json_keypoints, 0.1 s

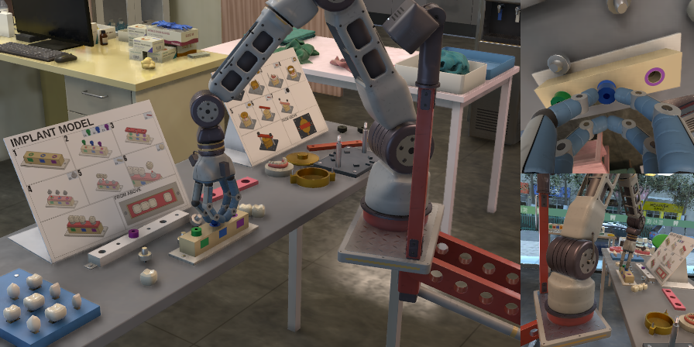R 662 270 71, -12 8 -99, -55 -84 0, 17, tips 18 -17 146, 18 16 146, -18 5 142, -18 -5 142. Base. Camera 82 1786 826, 28 -88 -37, -95 -30 0
{"arm": {"points": [676.7, 260.9, 190.1, 672.4, 285.6, 71.3, 652.1, 254.5, 71.3], "thumb": [18.3, -16.8, 146.0], "index": [18.4, 16.3, 145.9], "middle": [-18.4, 5.3, 142.0], "ring": [-18.4, -5.3, 142.0]}, "base": [0.0, 0.0, 0.000]}

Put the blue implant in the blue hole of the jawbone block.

{"arm": {"points": [676.8, 260.6, 190.0, 675.5, 281.0, 71.2, 657.4, 267.7, 71.2], "thumb": [18.4, -1.2, 139.4], "index": [19.9, -5.2, 135.9], "middle": [-18.4, -6.6, 135.8], "ring": [-18.4, 6.7, 135.8]}}
